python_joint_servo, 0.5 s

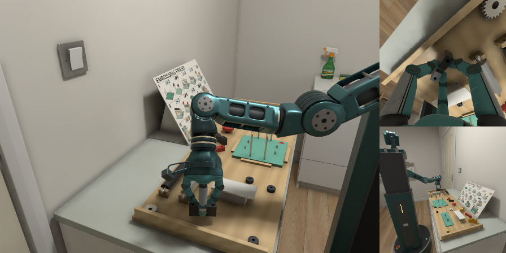R joints 70 51 48 40 -97 95, 335 -496 66, 0 -1 -100, -93 -36 0, 20, tips 0 -17 155, 17 10 154, -17 10 154. Torso joints 641. Base. Camera 835 -307 528, -83 -37 -42, -40 92 -1
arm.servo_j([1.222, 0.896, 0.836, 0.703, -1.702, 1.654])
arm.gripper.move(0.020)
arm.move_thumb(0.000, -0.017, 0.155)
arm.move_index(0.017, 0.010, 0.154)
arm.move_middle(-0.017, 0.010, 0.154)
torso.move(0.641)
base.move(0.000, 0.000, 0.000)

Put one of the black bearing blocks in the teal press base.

arm.servo_j([1.185, 0.903, 1.224, 0.739, -1.910, 2.027])
arm.gripper.move(0.005)
arm.move_thumb(0.000, 0.007, 0.143)
arm.move_index(0.003, 0.002, 0.148)
arm.move_middle(-0.003, 0.002, 0.147)
